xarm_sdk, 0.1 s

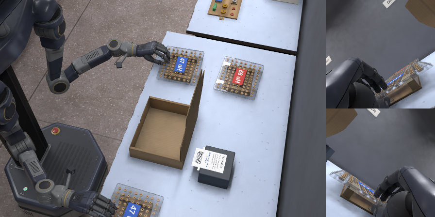R 521 -366 33, 83 -3 -56, 56 -2 83, 12, tips 15 33 124, 21 60 125, 4 60 125, -13 58 122, -28 58 109. L 518 349 33, 83 4 -55, -55 -2 -83, 14, tips 15 -30 124, 21 -59 126, 4 -60 125, -13 -56 122, -28 -56 109. Base. Camera 842 -820 1335, -16 57 -81, 96 27 -1
right.set_servo_cartesian([520.7, -365.8, 32.6, 124.1, -0.2, 87.8])
right.set_gripper_position(108)
right.move_thumb(15.1, 32.8, 124.1)
right.move_index(21.1, 59.5, 125.3)
right.move_middle(4.1, 60.3, 125.1)
right.move_ring(-12.6, 57.5, 122.4)
right.move_little(-27.6, 57.7, 109.3)
left.set_servo_cartesian([517.8, 349.2, 33.5, -123.6, 0.1, -87.4])
left.set_gripper_position(123)
left.move_thumb(15.3, -30.4, 124.3)
left.move_index(21.0, -58.6, 125.7)
left.move_middle(4.2, -60.0, 125.3)
left.move_ring(-12.5, -56.2, 122.3)
left.move_little(-27.5, -55.6, 109.4)
base.move(0.0, 0.0, 0.0)

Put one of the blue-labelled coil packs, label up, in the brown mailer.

right.set_servo_cartesian([521.0, -365.7, 31.8, 124.2, -0.3, 87.8])
right.set_gripper_position(0)
right.move_thumb(17.0, 49.0, 118.6)
right.move_index(20.1, 50.5, 122.3)
right.move_middle(4.1, 55.7, 123.6)
right.move_ring(-12.6, 53.5, 120.4)
right.move_little(-27.5, 57.9, 109.3)
left.set_servo_cartesian([518.0, 349.2, 32.5, -123.8, 0.1, -87.4])
left.set_gripper_position(0)
left.move_thumb(16.3, -43.5, 121.3)
left.move_index(21.0, -54.7, 123.7)
left.move_middle(4.2, -55.0, 124.3)
left.move_ring(-12.6, -54.2, 121.3)
left.move_little(-27.5, -55.4, 109.4)
